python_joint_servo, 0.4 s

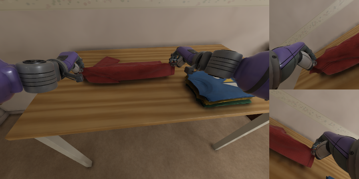R joints 115 70 -86 117 -158 41 -104, 629 -238 106, 51 14 -85, 85 5 52, 0, tips 17 47 121, 21 59 125, 3 54 123, -12 52 122. L joints -39 124 63 121 15 -59 97, 628 190 106, 53 0 -85, -85 0 -53, 0, tips 15 -46 121, 20 -60 126, 5 -60 125, -12 -54 122. Torso joints 272. Base. Head -6 45. Camera 207 -9 376, 70 -7 -71, -11 -99 0
right.servo_j([2.013, 1.221, -1.503, 2.040, -2.751, 0.715, -1.813])
right.gripper.move(0.000)
right.move_thumb(0.017, 0.047, 0.121)
right.move_index(0.021, 0.059, 0.125)
right.move_middle(0.003, 0.054, 0.123)
right.move_ring(-0.012, 0.052, 0.122)
left.servo_j([-0.683, 2.161, 1.107, 2.111, 0.269, -1.038, 1.692])
left.gripper.move(0.000)
left.move_thumb(0.015, -0.046, 0.121)
left.move_index(0.020, -0.060, 0.126)
left.move_middle(0.005, -0.060, 0.125)
left.move_ring(-0.012, -0.054, 0.122)
torso.move(0.272)
base.move(0.000, 0.000, 0.000)
head.move(-0.106, 0.785)

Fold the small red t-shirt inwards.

right.servo_j([1.535, 1.224, -1.057, 2.095, -2.852, 0.726, -1.881])
right.move_thumb(0.021, 0.076, 0.102)
right.move_index(0.020, 0.034, 0.114)
right.move_middle(0.005, 0.046, 0.119)
left.servo_j([-0.752, 2.136, 1.088, 2.173, 0.130, -1.094, 1.769])
left.move_thumb(0.021, -0.076, 0.102)
left.move_index(0.020, -0.035, 0.114)
left.move_middle(0.005, -0.047, 0.119)
